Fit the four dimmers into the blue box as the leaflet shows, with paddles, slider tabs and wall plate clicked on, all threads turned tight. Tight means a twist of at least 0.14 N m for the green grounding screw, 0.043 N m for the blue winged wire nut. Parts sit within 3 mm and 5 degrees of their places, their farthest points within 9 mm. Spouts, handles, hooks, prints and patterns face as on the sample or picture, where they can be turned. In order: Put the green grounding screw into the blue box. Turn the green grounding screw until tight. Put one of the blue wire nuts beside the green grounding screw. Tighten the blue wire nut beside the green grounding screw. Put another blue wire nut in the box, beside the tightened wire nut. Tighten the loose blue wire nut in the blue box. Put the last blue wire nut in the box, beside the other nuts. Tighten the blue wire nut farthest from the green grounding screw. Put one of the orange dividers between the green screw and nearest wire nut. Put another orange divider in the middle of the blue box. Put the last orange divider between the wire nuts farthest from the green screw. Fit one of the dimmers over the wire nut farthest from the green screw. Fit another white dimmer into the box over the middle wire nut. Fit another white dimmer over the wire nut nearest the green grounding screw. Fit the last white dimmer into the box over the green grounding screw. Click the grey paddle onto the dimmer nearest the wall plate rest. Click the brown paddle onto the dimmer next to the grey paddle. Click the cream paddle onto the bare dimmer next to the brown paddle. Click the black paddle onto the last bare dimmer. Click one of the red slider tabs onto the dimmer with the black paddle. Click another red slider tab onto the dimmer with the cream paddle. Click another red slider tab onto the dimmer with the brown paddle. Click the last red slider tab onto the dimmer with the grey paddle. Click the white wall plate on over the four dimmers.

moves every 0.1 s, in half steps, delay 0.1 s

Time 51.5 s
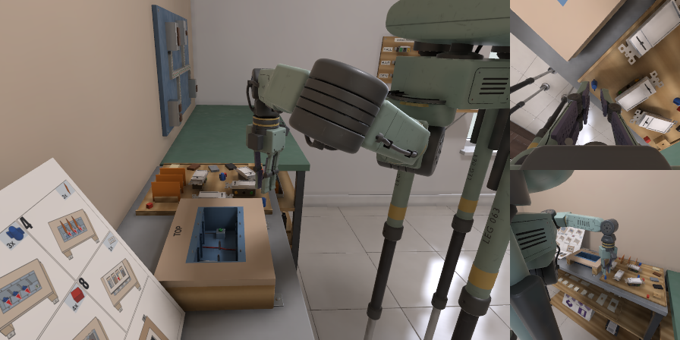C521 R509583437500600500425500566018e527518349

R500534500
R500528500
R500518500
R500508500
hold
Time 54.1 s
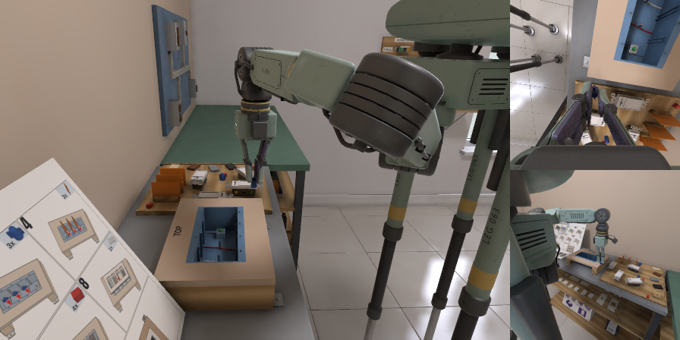C521 R501570422500600500406500466008e540515341

R461486421499380499500e545496478
R461492418499380499500e545490483
R460500416500382500500e538498485
R458508412499384501500e534506483
R462518419499400501500e528506486
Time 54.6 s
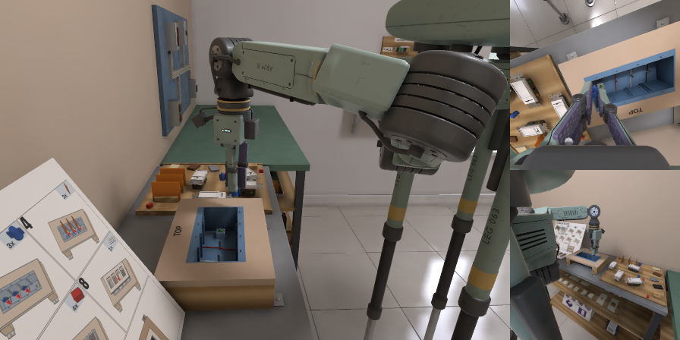C521 R490567399500600501495501400008e554515334

R475526446499436501500e517506492
R487530473e506510494
R496524496e499508499
R500514500
hold
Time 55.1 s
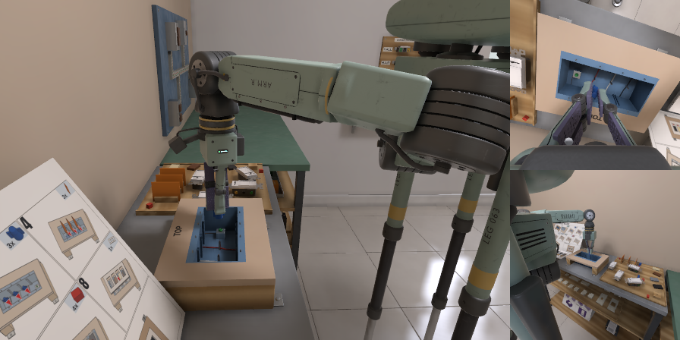C521 R486573390500600500533500405008e556517333

R500500500500500500500
hold
hold
hold
R500516500
R500534500
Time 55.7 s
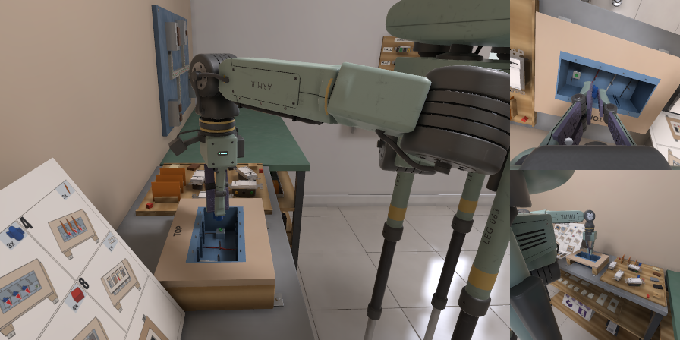C521 R486573390500600500533500405008e556517332

R500554500
R500560500
R499552501
R500536500
R501516501
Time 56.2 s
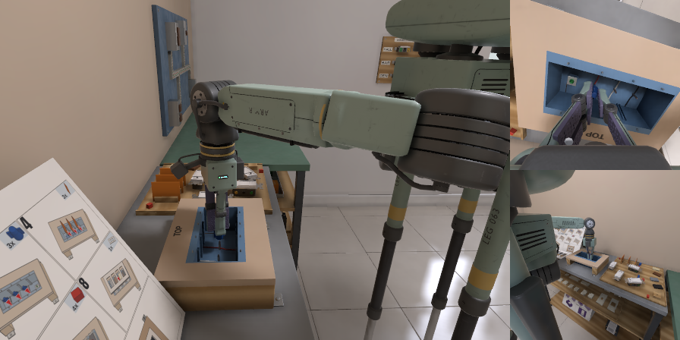C521 R485586390500600500532500405008e555522331

hold
R500500500
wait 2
R500504500
R500508500
R500508500
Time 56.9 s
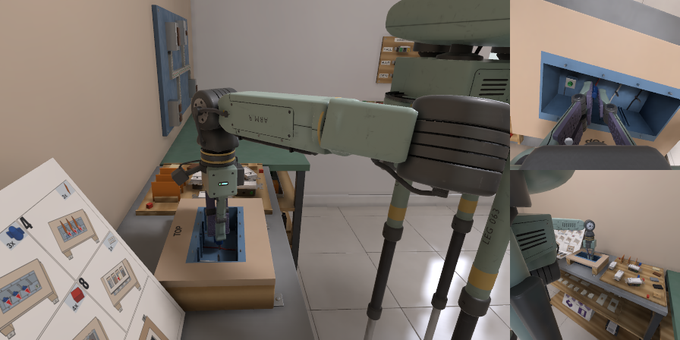C521 R486588390500600500532500405008e555523331

R500504500500508500500
R499502499500550500500
R497502500499596499500
R497502500500622500500
R497502500500630500500
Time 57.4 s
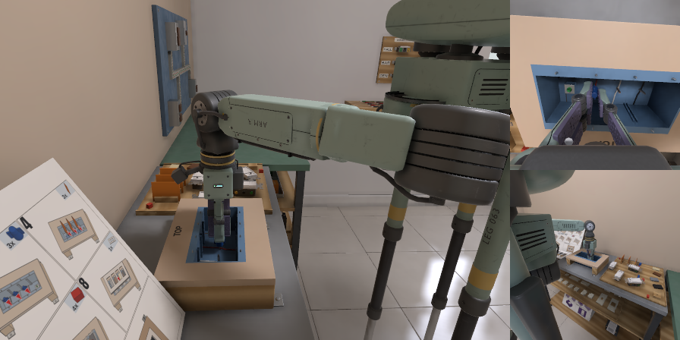C521 R486588390500600500501500400008e554525330

R497502500500630500500
R499502501500628500500
R499502501500628500500
R499502501500630500500
R499502501500630500500
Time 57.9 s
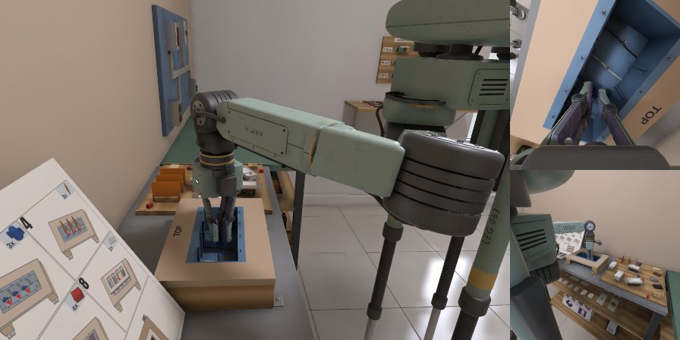C521 R485588390500600500406500466008e552534329

R499502501500628500500
R499502501501628501500e496532499
R499502501500628500500
R500502500500628500500
R500502500500622500500e504488499
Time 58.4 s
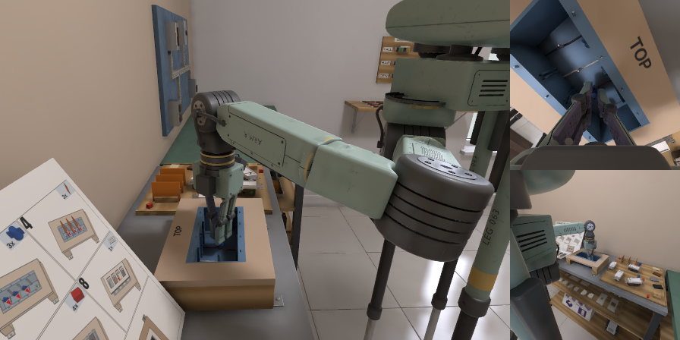C521 R486588390500600499428500570008e550541329

R500502500500580500500
R500502500500532500500
hold
hold
R500494500500448500510
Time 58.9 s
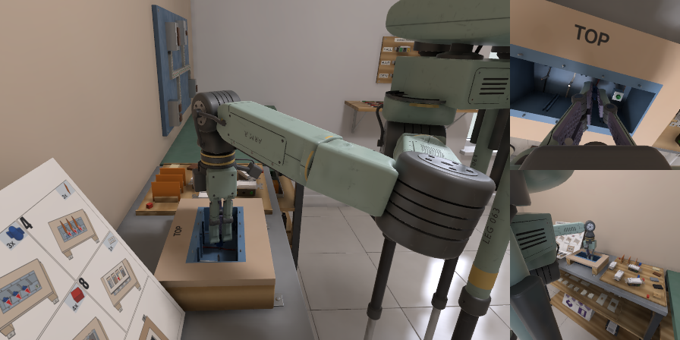C521 R486588390500600500468500595008e551538329

R499488499500398500500
R500488500500374500500
R500496500500374500500
R500500500500372500500
R500500500501372501500
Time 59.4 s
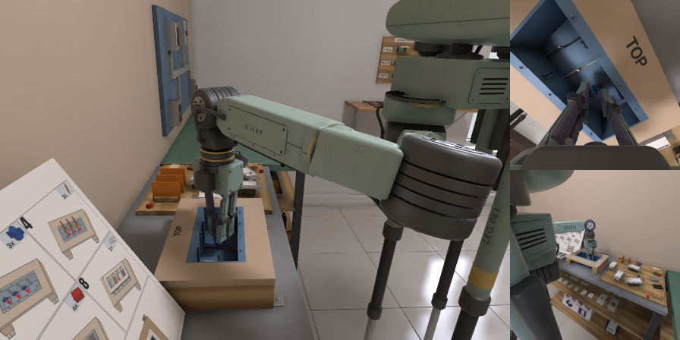C521 R486587390500600500411500545018e552533330

R500498500501370501500
R501500499500374500500
R499500499500372500500
R500500500500372500500
R500498500500370500500
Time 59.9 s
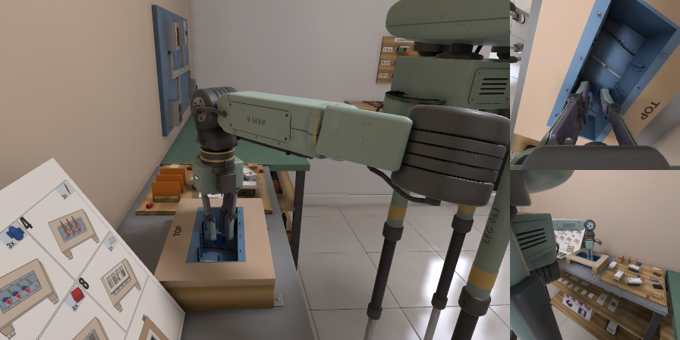C521 R485587390500600500428500431018e554522331

R500500500500372500500e506468509
R500506500501372501500e501498501
R500512500500388500495
R499510499500470500500
R500504497500562500481
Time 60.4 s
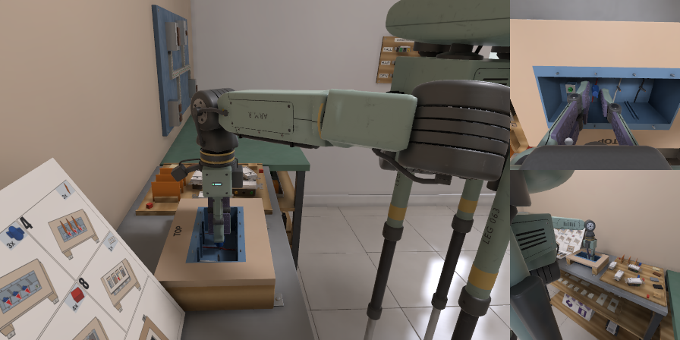C521 R486588390500600500516500401018e555519332

R500502500500616500500
R500502500500626500500
R500500500500626500500
R499500499500628500500
R499500499500628500500
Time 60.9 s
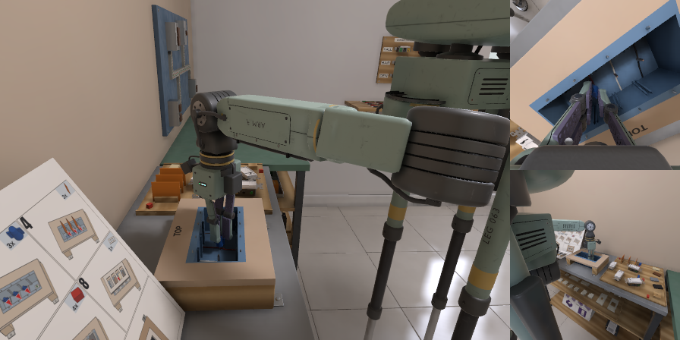C521 R485588390500600500430500429009e553528330

R499500499500626500500
R499500499500630500500
R499500499500630500500
R499500499499630501500
R499500499499626501500
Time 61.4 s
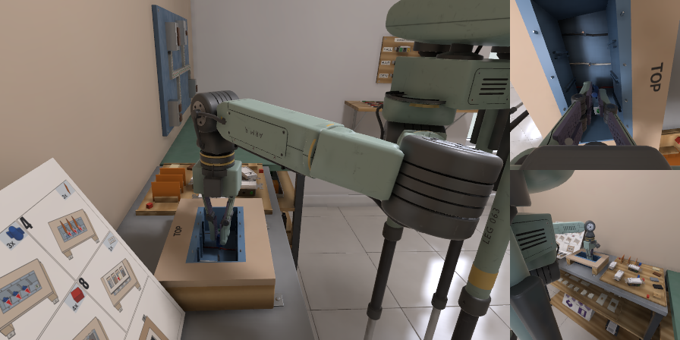C521 R486588390500600500403500522009e552534329

R499500499500626500500
R497500500500620500500
R497500500500576500500
R497500500499532501500
hold
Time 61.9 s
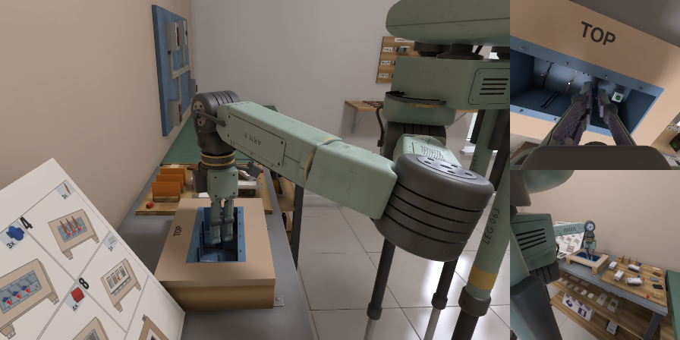C521 R486589390501600500467500594009e551539329

hold
R497494500501450501510e503494500
R497488500501400501500
R499488499499372501500
R500494500499370501500
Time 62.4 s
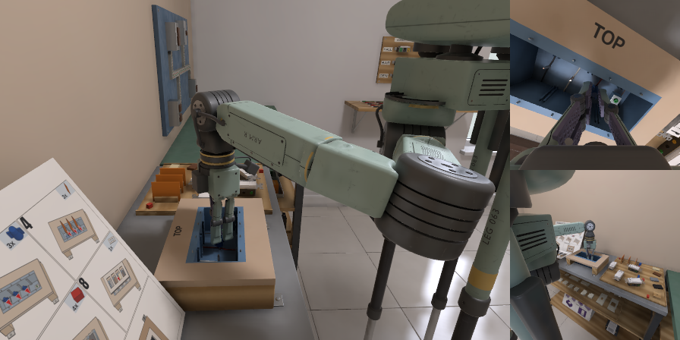C521 R486588390500600500440500580014e551538329

R500500500500372500500
R500500500500374500500
R499500499500372500500e504478501
R500500500501372501500
R500500500501370501500
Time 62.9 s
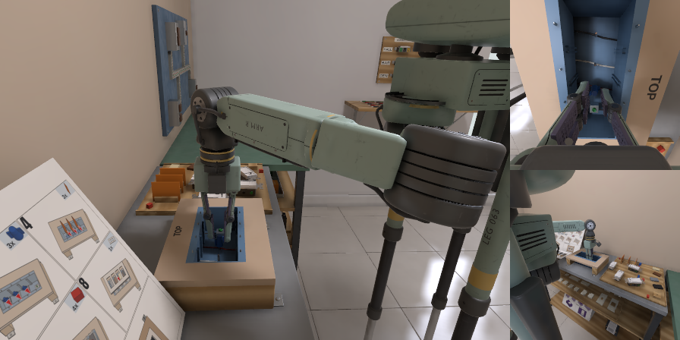C521 R485587390500600500405500469019e553529330

R500500500500370500500
R500498500500370500500
R500502500500372500500
R500506500500372500500
R499512499500390500494
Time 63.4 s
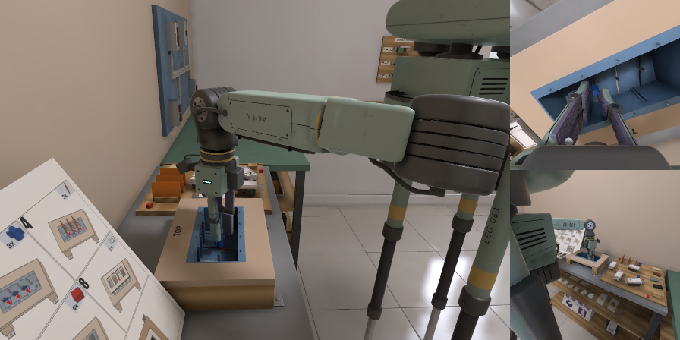C521 R486587390500600500487500401019e554520332

R500510497500470500500
R500504497500564500481
R500500500500616500500
R500500500500626500500
R500500500500630500500
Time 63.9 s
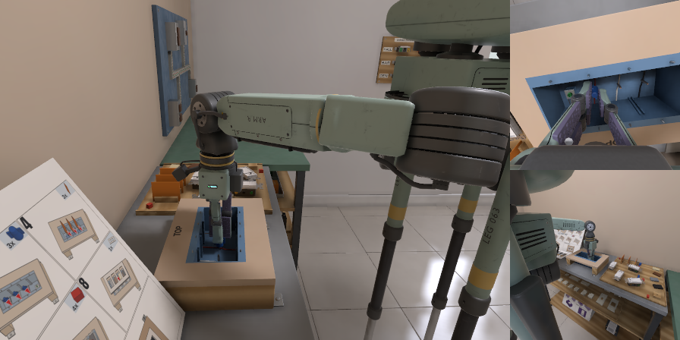C521 R485589390500600500468500405010e554524331

R499500499500630500500
R499500501500628500500
R499500501500626500500
R499500501500626500500
R499500501500626500500
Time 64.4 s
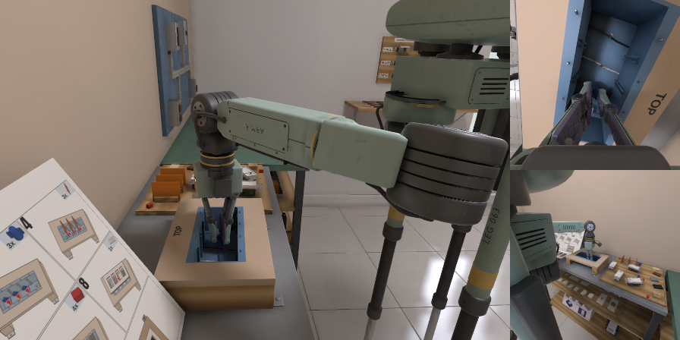C521 R485589390500600500402500478008e553530330

R499500501500630500500
R500500500500628500500
R500500500500630500500
R500500500500620500500
R500500500500580500500e493522501
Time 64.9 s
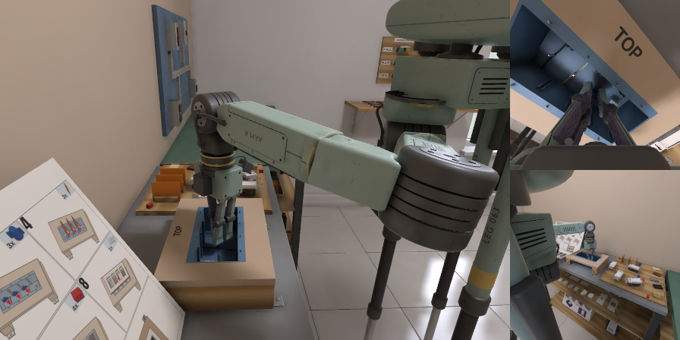C521 R486589390500600500437500577008e552537329

hold
hold
R499500501500500500500
R500498500500492500510
R500492500500450500500
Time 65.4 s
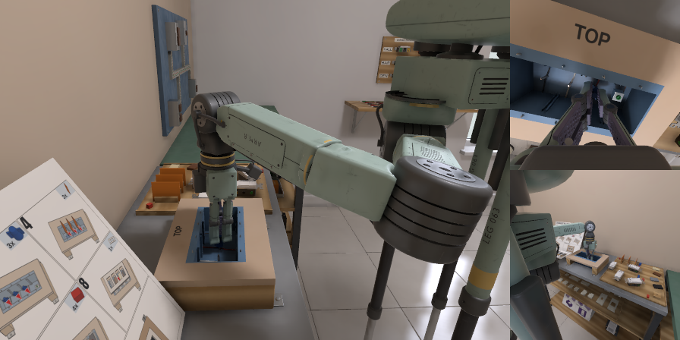C521 R486589390500600500467500594008e551540329

R499488499500404500500
R501490499500380500500
R500496500500374500500
R500500500500372500500
R500500500500370500500
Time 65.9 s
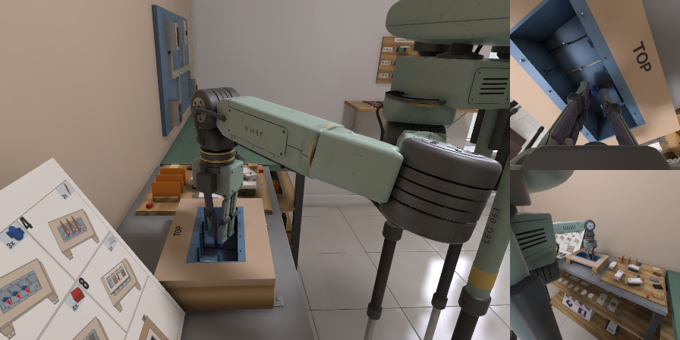C521 R486587390500600500406500535018e552534329

R500500500500370500500
R500500500500374500500
R500500500500372500500
R500500500500374500500
R500500500500372500500
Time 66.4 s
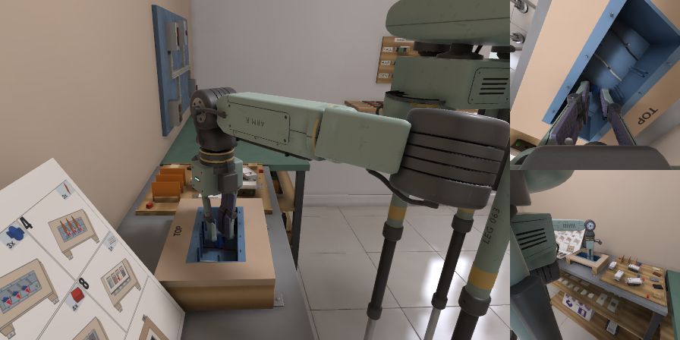C521 R485587390500600500428500431018e553526331

R500500500500372500500
R499506499499372501500
R501512499499390501495e501504499
R501510499500470500500e499538487
R499504499503564500482e497548486
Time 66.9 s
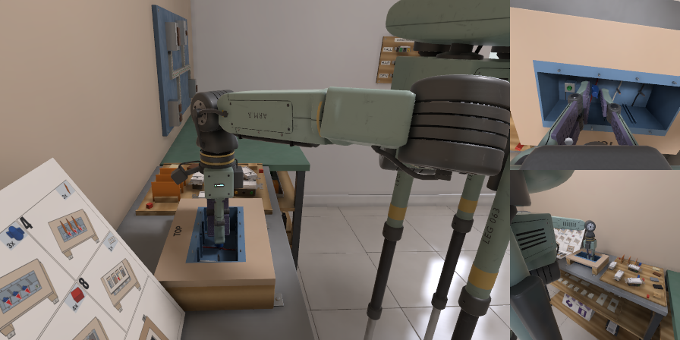C521 R486589390500600500518500402013e554522331

R499500499500616500500
R499500499499626501500
R500500500500630500500
R500500500500626500500
R499500501500626500500
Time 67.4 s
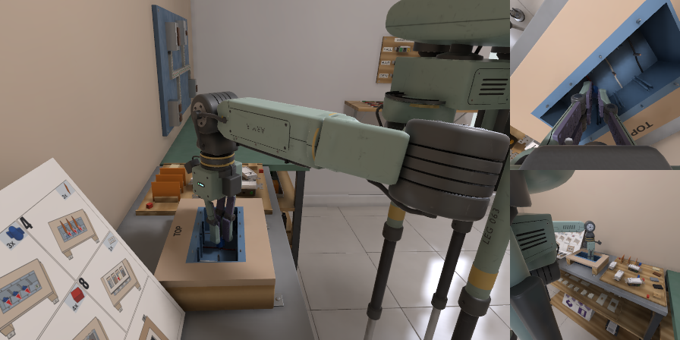C521 R485589390500600500422500438009e553530330

R499500501500626500500
R497500500500628500500
R500500500500628500500
R500500500500628500500e493532499
R499500501500628500500
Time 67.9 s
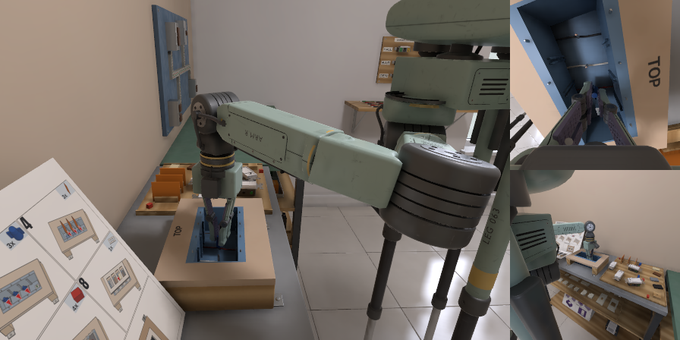C521 R486589390500600500406500533009e552536329

R500500500500626500500
R500500500500618500500
R500500500500580500500
R500500500500534500500
hold
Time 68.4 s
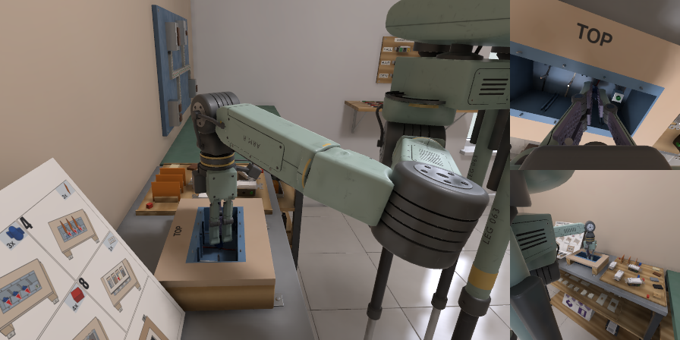C521 R486589390500600500468500595008e550542329

hold
R500494500500450500510
R499488499500400500500
R500486500499372501500
R500494500499370501500
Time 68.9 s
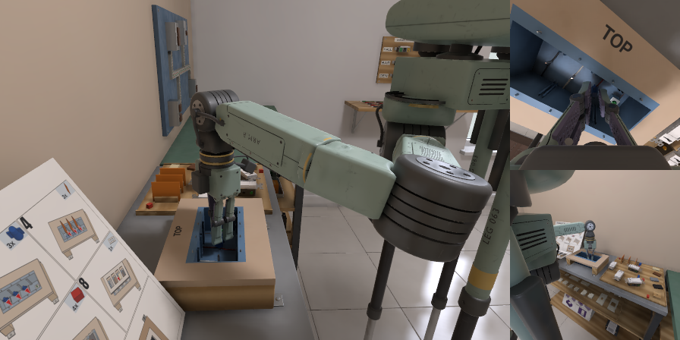C521 R485587390500600500423500564019e551537329

R500500500500372500500
R500500500501374501500
R500500500501372501500e507478501
R500500500500372500500
R500500500500372500500
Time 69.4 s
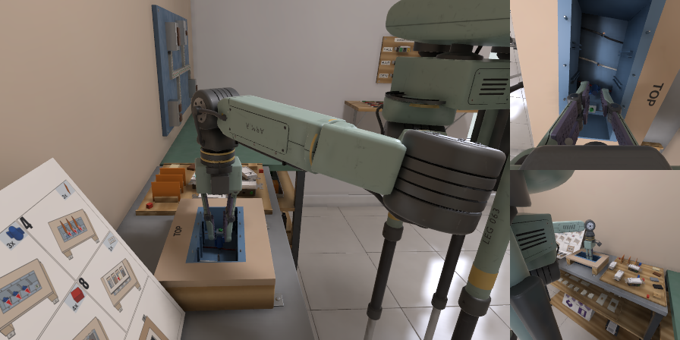C521 R485587390500600500409500458018e553531330

R500500500500372500500
R501500499501372501500
R500500497500372500500
R500506500500374500500
R499512501500390500495
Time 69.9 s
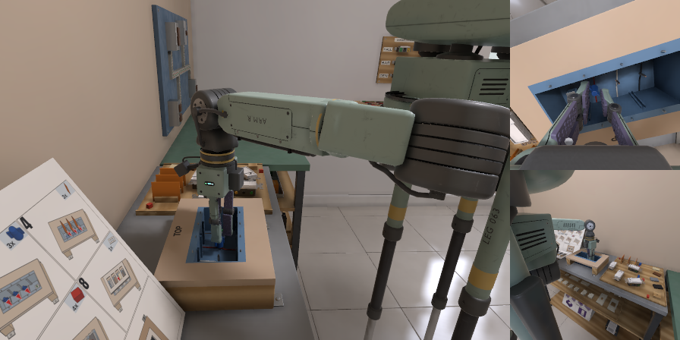C521 R485588390500600500498500400018e554521332

R501510499500472500500
R500504497500564500483
R499502499500616500500e496544487
R497500500500628500500
R497500500500628500500
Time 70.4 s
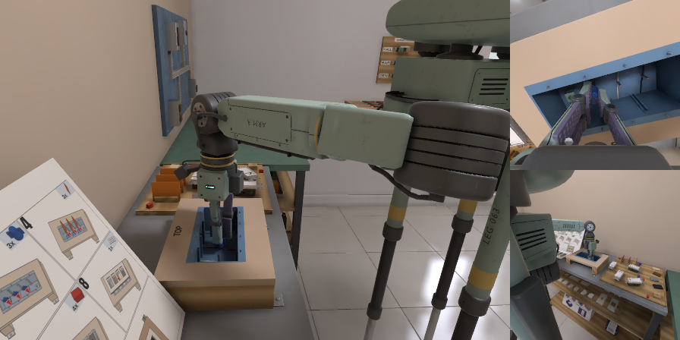C521 R486589390500600500468500405009e554524331

R497500500500628500500
R499500501500630500500
R499500501500626500500
R499500501500628500500
R499500501500626500500
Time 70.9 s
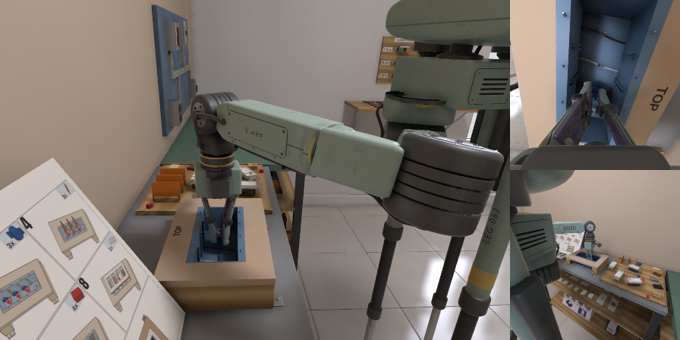C521 R485589390500600500401500488008e552532329

R499500501500630500500
R500500500500630500500
R500500500500628500500
R500500500500620500500
R500500500500578500500
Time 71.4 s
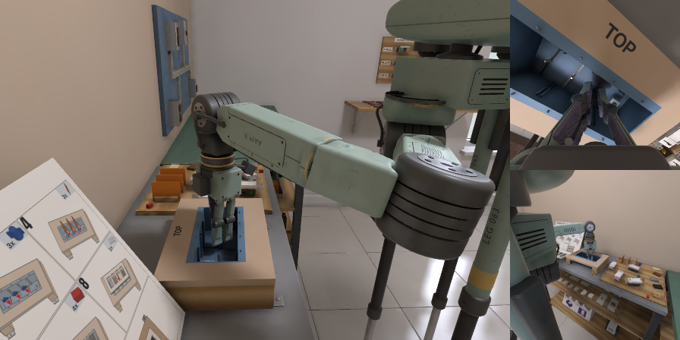C521 R486589390500600500455500589008e551540329

R500500500500532500500
hold
hold
R500494500500450500510
R499488499500400500500
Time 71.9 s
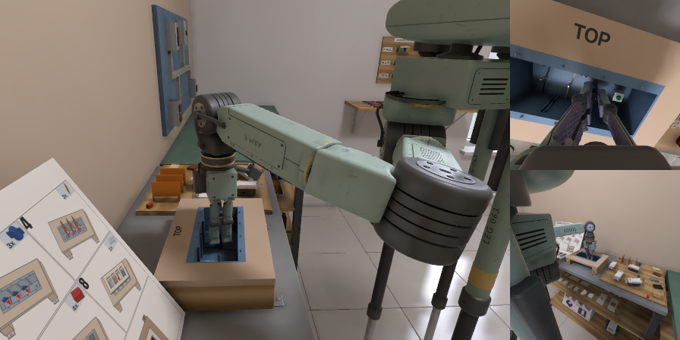C521 R486589390500600500458500591009e551540329

R499486499500374500500e506474500
R500494500500374500500e506478500
R500500500500370500500
R500500500500370500500
R500500500501372501500
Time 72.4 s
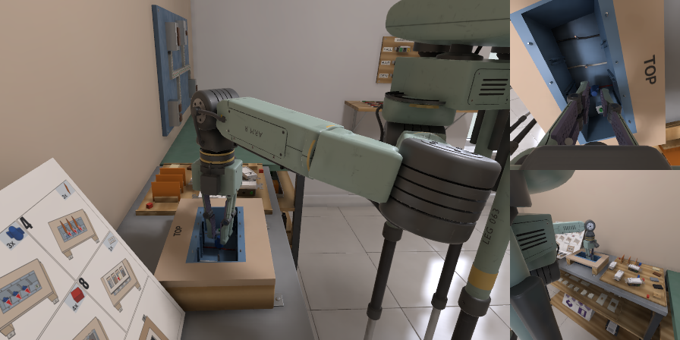C521 R485587390500600500401500513018e552534329

R500500500500372500500
R500500500500374500500
R500500500500374500500
R501500499500372500500
R500502500500372500500
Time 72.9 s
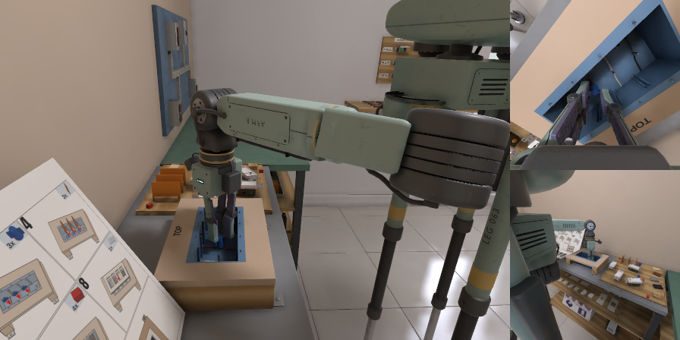C521 R485587390500600500445500416018e553526331

R500506500501372501500e507470507
R500512500501382501489
R501510499500422500500
R501504499500476500500
R499500499500542500500
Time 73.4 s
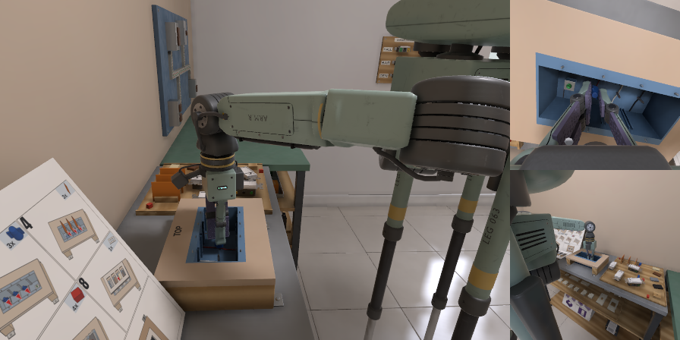C521 R486589390500600500531500405010e555518332

R499500499500596500500
R499500499500622500500
R497500500500624500500
R499500501500626500500
R499500501500626500500
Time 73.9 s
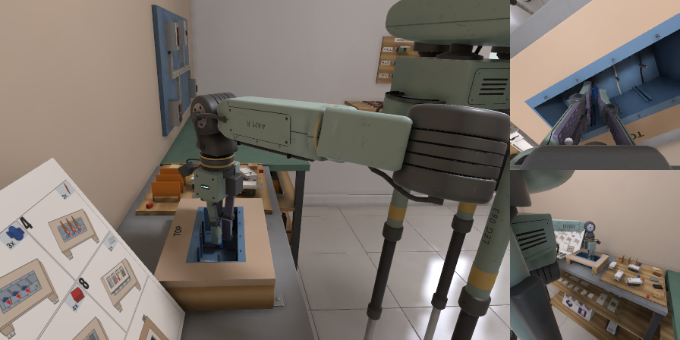C521 R486589390500600500439500420009e553526330

R499500501500628500500
R499500501500626500500
R499500501500628500500
R499500501500630500500
R499500501500628500500e496534496
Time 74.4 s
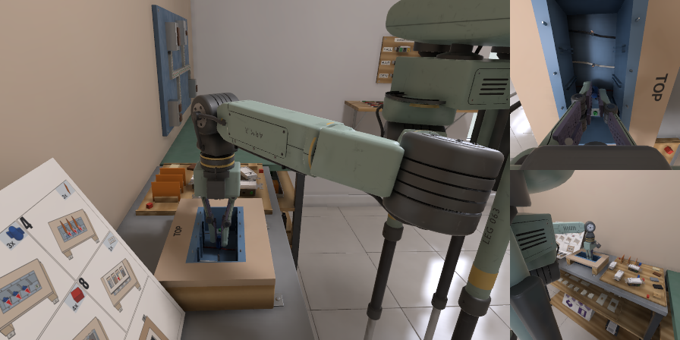C521 R486589390500600500402500521009e552534329

R499500501500624500500
R500500500500628500500
R500500500500618500500
R500500500500580500500
R499500501500532500500
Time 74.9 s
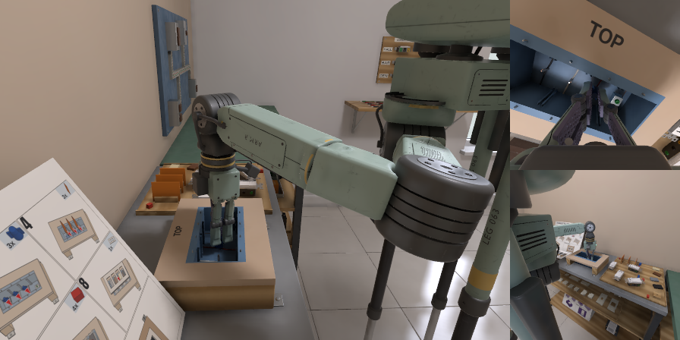C521 R486589390500600500459500591009e551539329

hold
hold
R499500501500512500500
R500500500500528500500
R500500500500536500500
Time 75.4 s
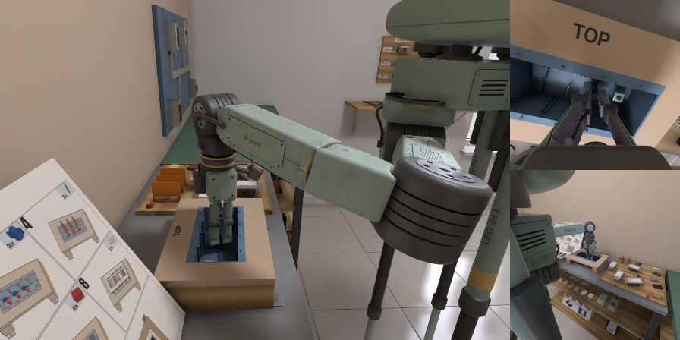C521 R486589390500600500474500596009e551540329

R500500500500536500500
R499500501500534500500
R499500501500536500500
R500500500500498500500
hold
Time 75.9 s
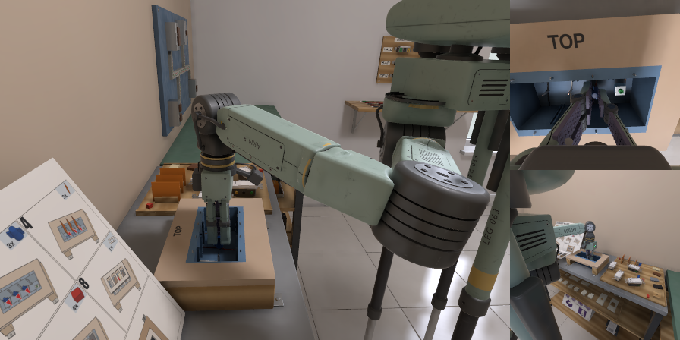C521 R486589390500600499497501600010e551541329

hold
hold
hold
R500500500500500500507
hold
hold
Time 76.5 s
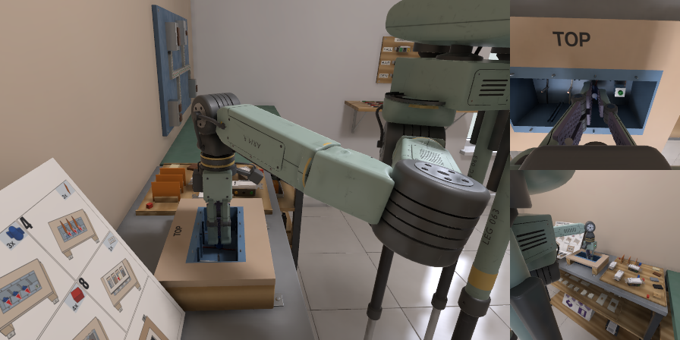C521 R486589390500600499491501600013e551541329

hold
hold
R500484500
R500464500e504466501
R500444500e504440507
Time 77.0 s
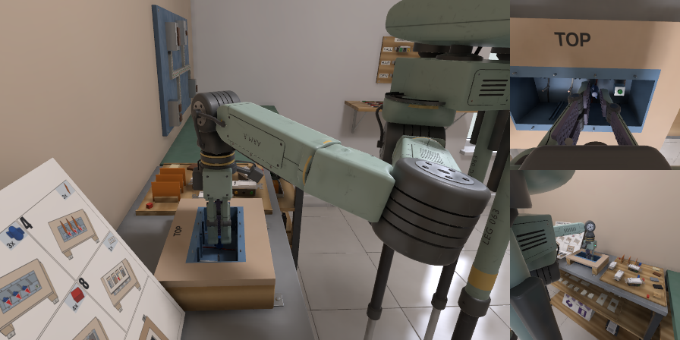C521 R486587390500600500491500600016e551540329

R500432503500496500503e506434509
R498436524500480500500e489442517
R494454554500462500500
R491468590500438500500
R489478614500420500500
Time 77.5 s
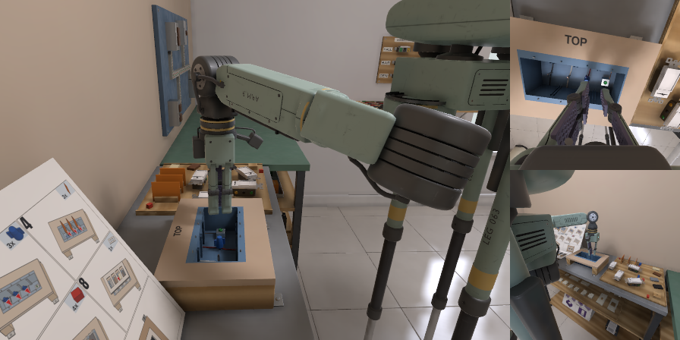C521 R485573400500600499467501594019e545524335

R489486629500406500500
R489492634501398501500e419456574
R488496633501394501500e419470580
R488500636503392500500e412494584
R486504637503392500500e406516590
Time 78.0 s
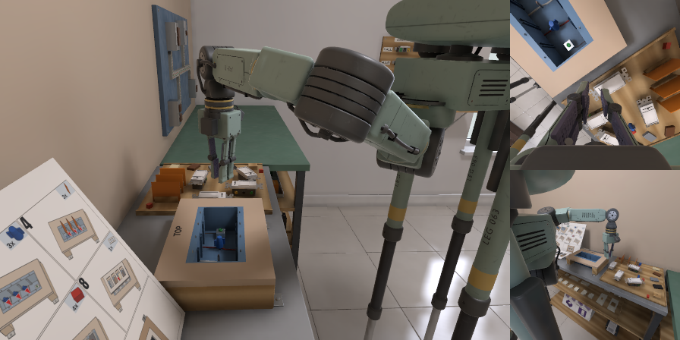C521 R482570434501600499406501534019e524513355

R488508636501394501500e409532593
R488512633501396501500e420522604
R489518631501400501500e438500608
R488524622501414501500e447510603
R489532612501426501500e453524597
